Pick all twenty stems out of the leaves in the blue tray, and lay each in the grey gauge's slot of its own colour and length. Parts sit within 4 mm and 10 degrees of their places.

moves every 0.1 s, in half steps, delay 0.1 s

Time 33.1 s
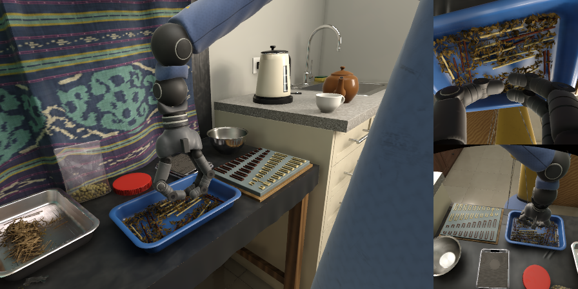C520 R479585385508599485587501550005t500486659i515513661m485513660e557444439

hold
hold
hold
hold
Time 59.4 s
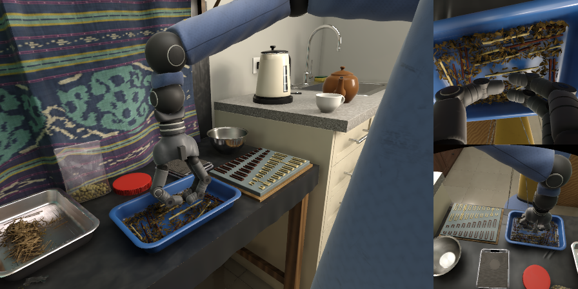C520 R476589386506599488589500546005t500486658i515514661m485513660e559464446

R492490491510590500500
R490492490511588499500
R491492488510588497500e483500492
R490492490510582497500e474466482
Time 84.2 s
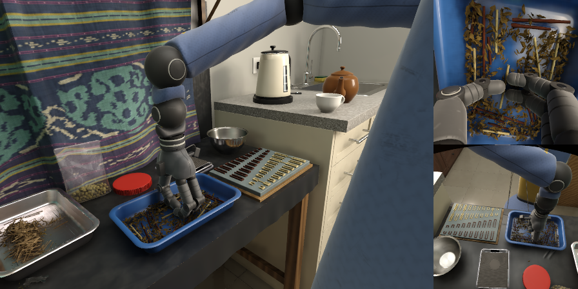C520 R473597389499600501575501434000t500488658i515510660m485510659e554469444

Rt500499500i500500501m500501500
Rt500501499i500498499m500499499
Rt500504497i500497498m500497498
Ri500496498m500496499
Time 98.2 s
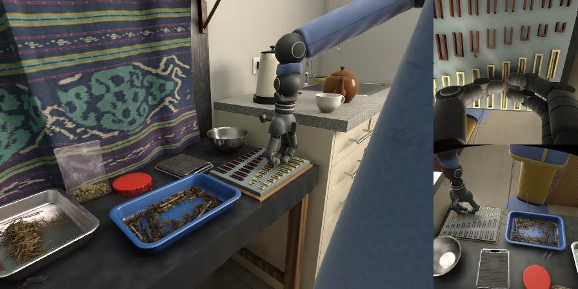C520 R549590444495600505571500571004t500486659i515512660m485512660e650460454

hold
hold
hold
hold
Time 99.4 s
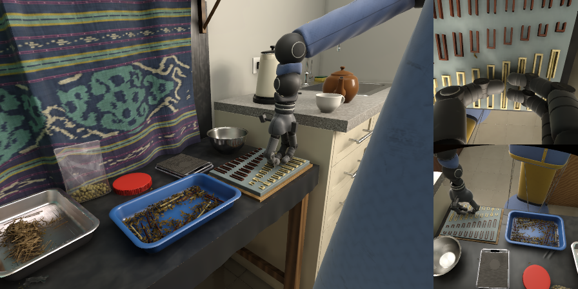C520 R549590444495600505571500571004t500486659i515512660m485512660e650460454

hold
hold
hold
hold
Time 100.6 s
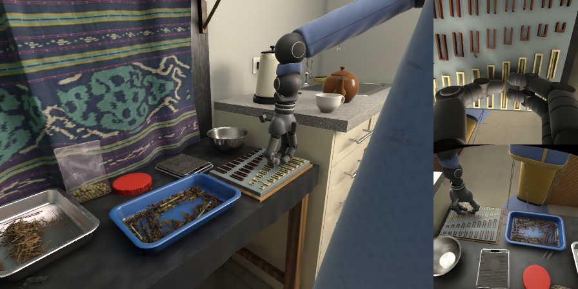C520 R549590444495600505571500571004t500486659i515512660m485512660e650460454

R461466472498500496500
R430472453497498495500e410478511
R406478439493498492500e380478513
R398480432493498492500e373482509
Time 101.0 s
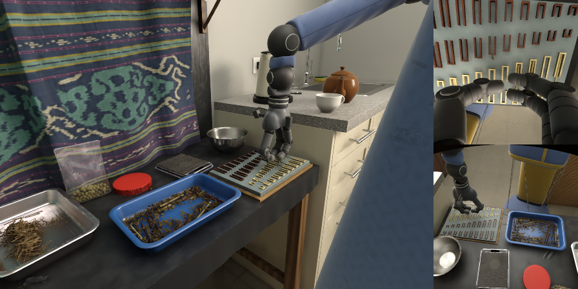C520 R544585440496600503571500571004t500486659i515513660m485512660e640455455

R396484428493496492500e367490505
R396488428492496494500e369496499
R394496427492496494500e368504493
R394502427492498494500e367510487
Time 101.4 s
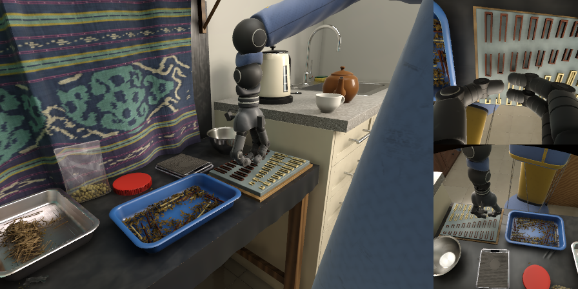C520 R520582424503600498569500572004t500486659i515513660m485512660e612452456

R396506428493498492500e373514484
R398508430492496494500e373520477
R404512435492496494500e385526475
R415512440494498495500e399522474
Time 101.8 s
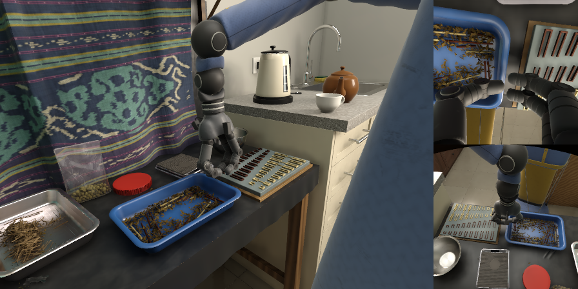C520 R498583409509599493567500574004t500486659i515513660m485512660e583454452

R438508456495498496500
R459504471
R480500487
R495498493500500500500
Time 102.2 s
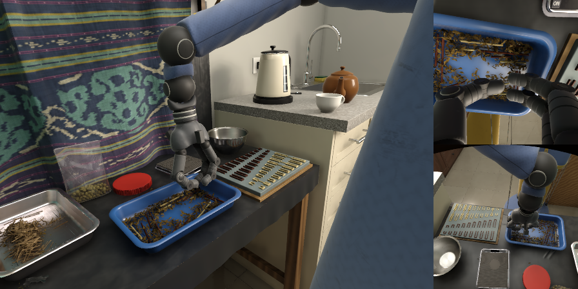C520 R484586400512599489566500575004t500486659i515513660m485512660e566457447

hold
hold
hold
hold
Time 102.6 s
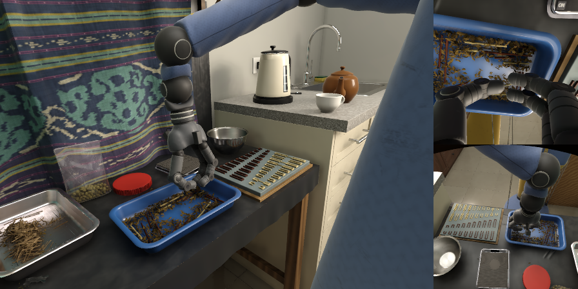C520 R484586399513599489566500575004t500486659i515513660m485512660e565457447

hold
hold
hold
hold
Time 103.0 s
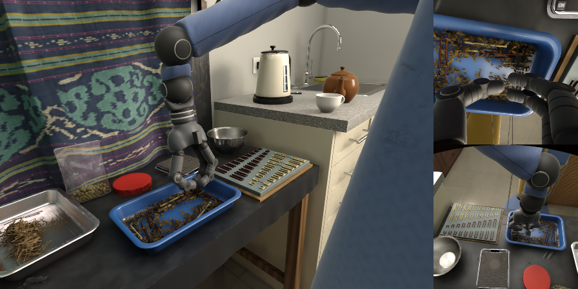C520 R484586399512599489566500575004t500486659i515513660m485512660e565457447

hold
hold
hold
hold
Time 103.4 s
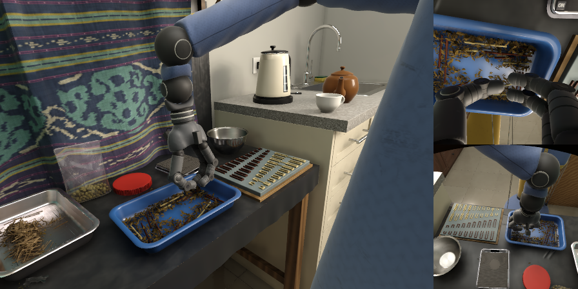C520 R484586399512599489566500575004t500486659i515513660m485512660e565457447

hold
hold
hold
hold
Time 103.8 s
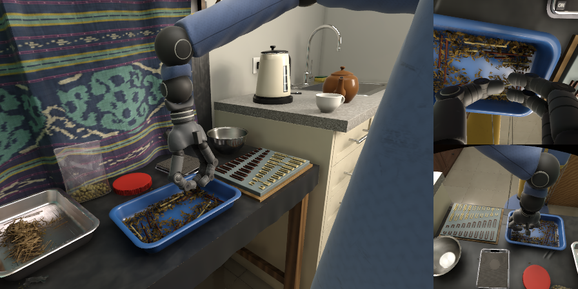C520 R484586399512599489566500575004t500486659i515513660m485512660e565457447

hold
hold
hold
hold
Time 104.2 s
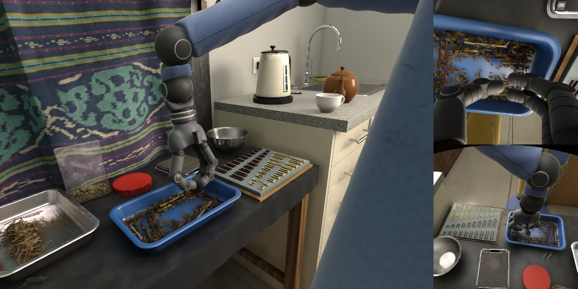C520 R484586399512599489566500575004t500486659i515513660m485512660e565457447

hold
hold
hold
hold
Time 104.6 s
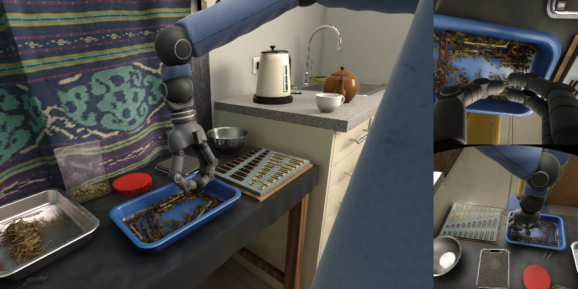C520 R484586399512599489566500575004t500486659i515513660m485512660e565457447

hold
hold
hold
hold
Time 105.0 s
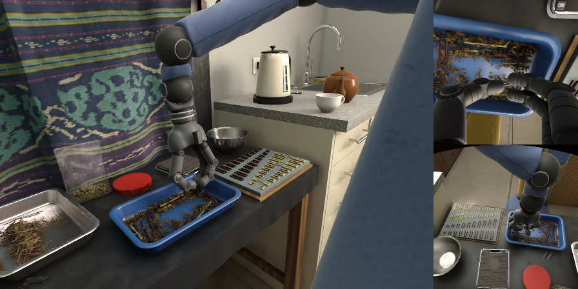C520 R484586399512599489566500575004t500486659i515513660m485512660e565457447

hold
hold
hold
hold
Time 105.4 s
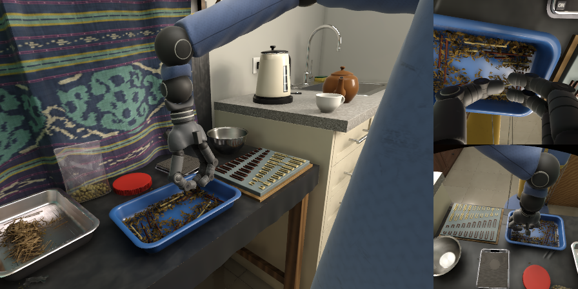C520 R484586399512599489566500575004t500486659i515513660m485512660e565457447

hold
hold
hold
hold
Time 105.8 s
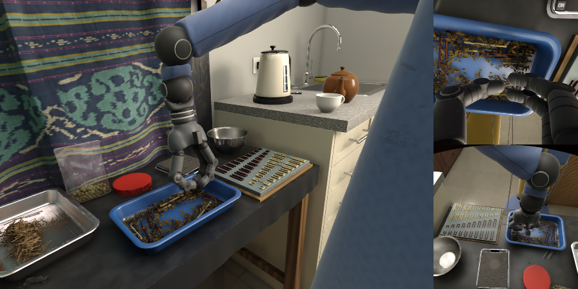C520 R484586399512599489566500575004t500486659i515513660m485512660e565457447

hold
hold
hold
hold
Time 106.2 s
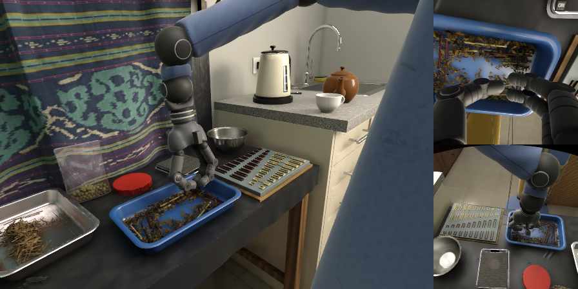C520 R484586399512599489566500575004t500486659i515513660m485512660e565457447

hold
hold
hold
hold
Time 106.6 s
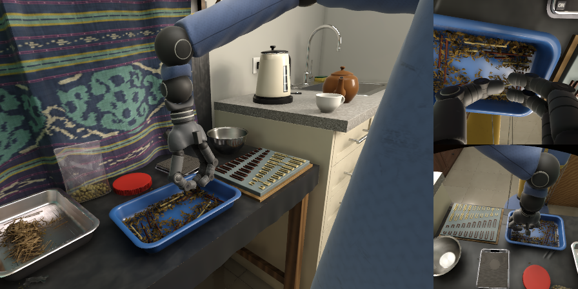C520 R484586399512599489566500575004t500486659i515513660m485512660e565457447

hold
hold
hold
hold
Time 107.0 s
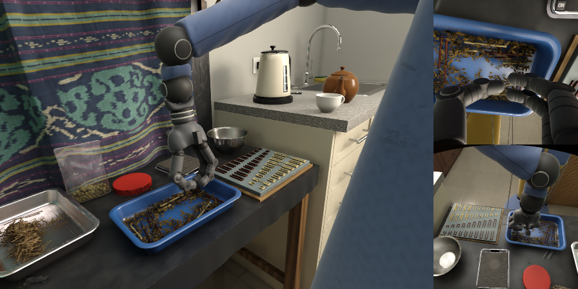C520 R484586399512599489566500575004t500486659i515513660m485512660e565457447

hold
hold
R496508502
R493520505
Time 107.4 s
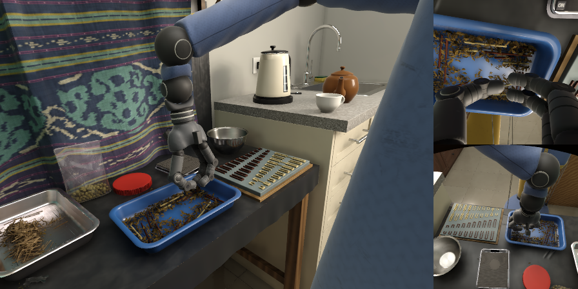C520 R484586399512599489566500575004t500486659i515513660m485512660e565457447

R492534507
R492542504500498500500
R494536501
R498520499
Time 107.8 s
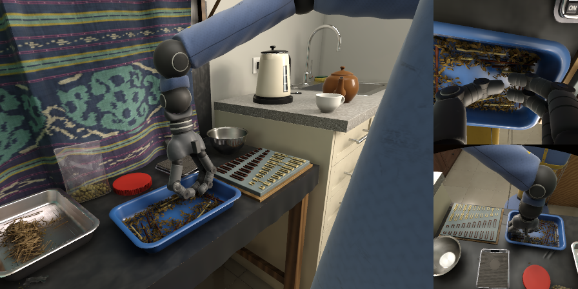C520 R482594401513599489565500576004t500486659i515513660m485512660e563462447

R500510497
R501508496
hold
R498502496
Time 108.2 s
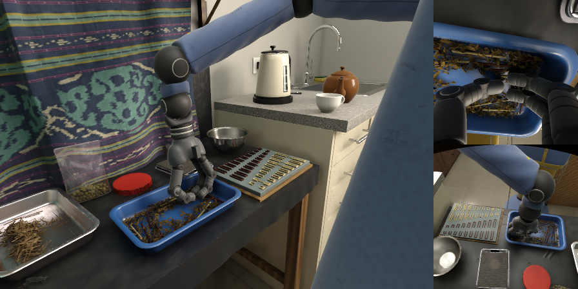C520 R482596401513599489565500576003t500486659i515512659m485512660e562464447

R496500489
R495500481
R491500470
R490500461i500501502
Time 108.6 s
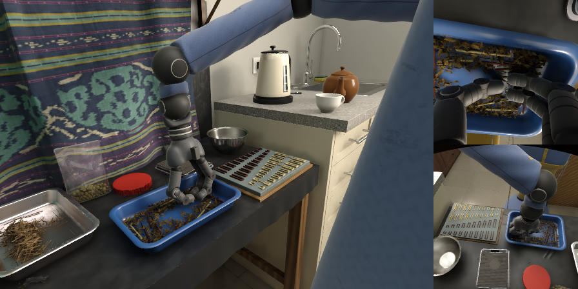C520 R481596398513599489565500576003t500486659i515512659m485512660e561464447

R488500457
R489500459i500502502
R488500457
R489500459
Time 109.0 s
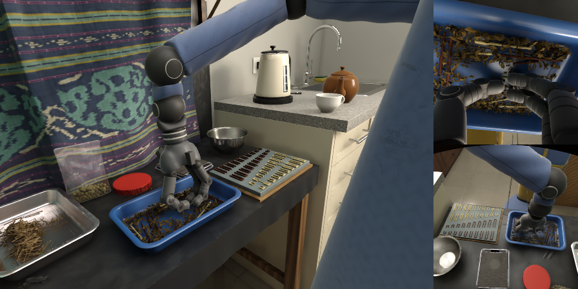C520 R479596391513599489565500576003t500486659i515512660m485512660e556465445

R490500464
R491500475
R489500491
R486500504
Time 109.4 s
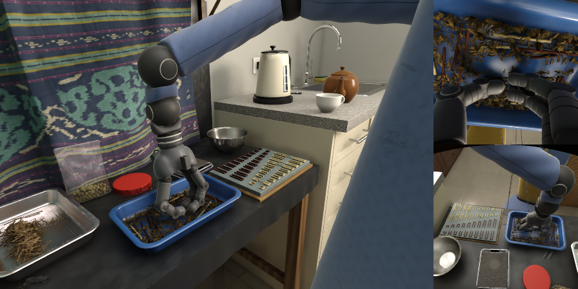C520 R477596384513599489565500576004t500486659i515513660m485512660e552466443

R489500507
R495496503
R497484500i500499500
R498470499500506500500i500499499
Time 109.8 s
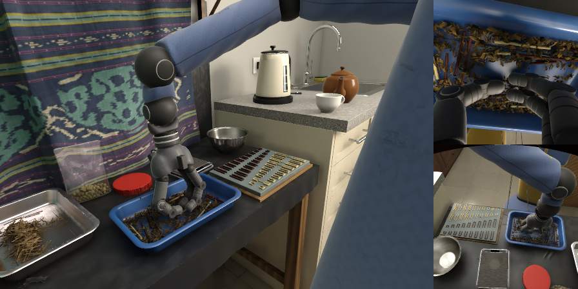C520 R475596386513599489565500576004t500486659i515513661m485512660e551466442

R498466499502526501500
R500468500505550504500e536498518
R501478498506572505500e541510522
R501486498509584505500
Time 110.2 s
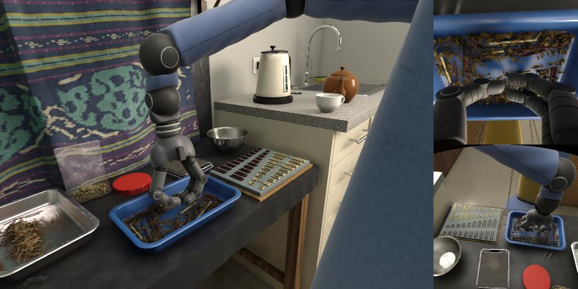C520 R475590386508599488582500557004t500486659i515512660m485512660e556464444

R500490497510588503500
R498492499509590502500
R498492499510590500500
R498492499510588497500e496502499
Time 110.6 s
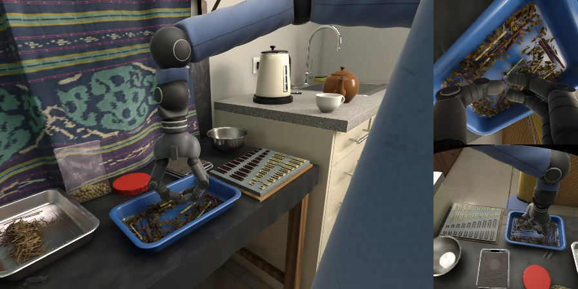C520 R475588387499600492600500495004t500486659i515512660m485512660e562469448

R498490496510580497500e483466486
R498492496508570496500e476444479
R500492497505552497500e479446478
R500494500504534498500e488466486
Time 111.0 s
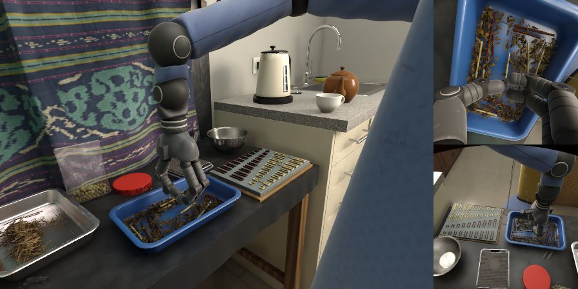C520 R475587386499600498585500448004t500486659i515512660m485512660e558463445

R500498500501518498500
hold
R498498499500500500500
hold
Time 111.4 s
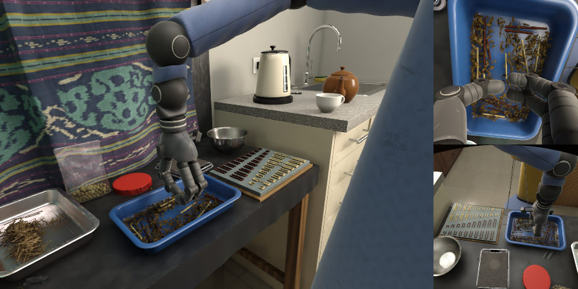C520 R475586387500600500575500434004t500486659i515512660m485512660e557459443

hold
hold
R500498497
hold
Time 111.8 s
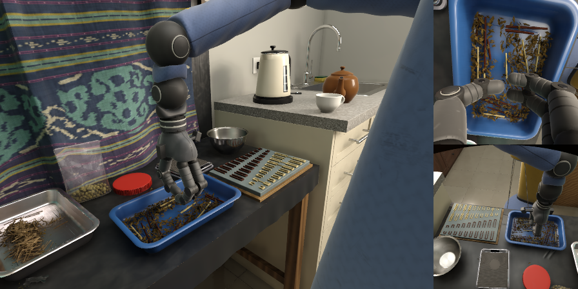C520 R475586387500600500576500435004t500486659i515512660m485512660e557459443

hold
hold
hold
hold
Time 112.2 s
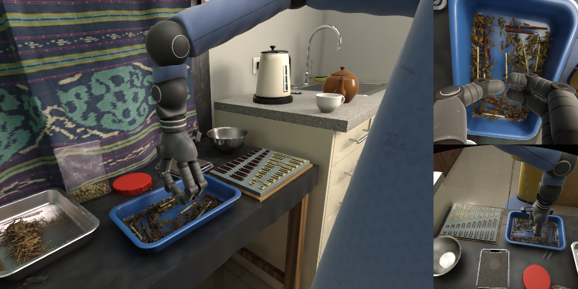C520 R475586387500600500576500435004t500486659i515512660m485512660e557459443

hold
hold
hold
hold
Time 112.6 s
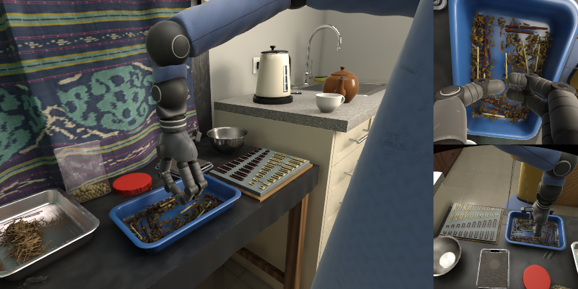C520 R475586387500600500576500435004t500486659i515512660m485512660e557459443

hold
hold
hold
hold
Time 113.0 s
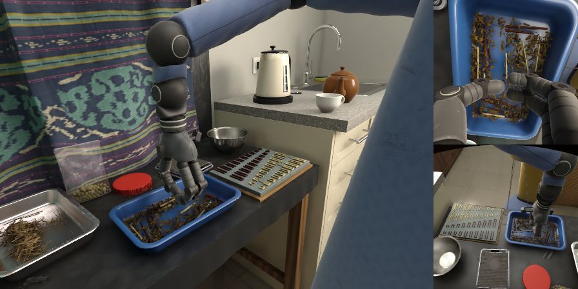C520 R475586387500600500576500435004t500486659i515512660m485512660e557459443

hold
hold
hold
R501500498
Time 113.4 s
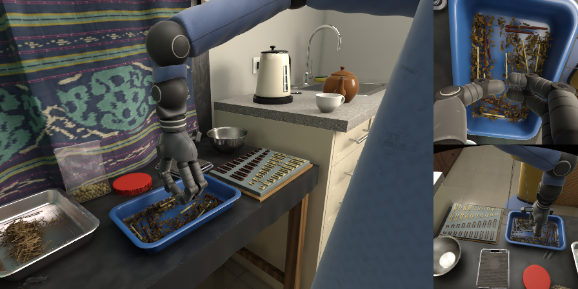C520 R475586387500600500576500435004t500486659i515512660m485512660e557459443

R508508506500496500500
R516520515500492500500
R518536519502490501500
R518548516502492501500
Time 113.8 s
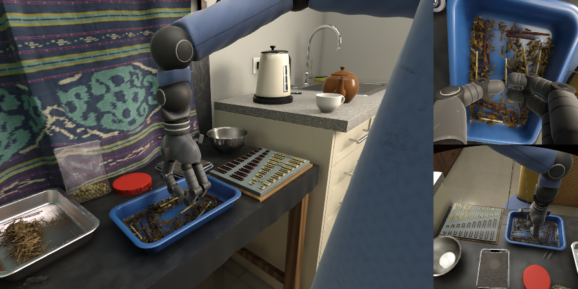C520 R476588389500600500577500437004t500486659i515512660m485512660e559460445

R511540509
R503524502500498500500
R500510497
R500504497
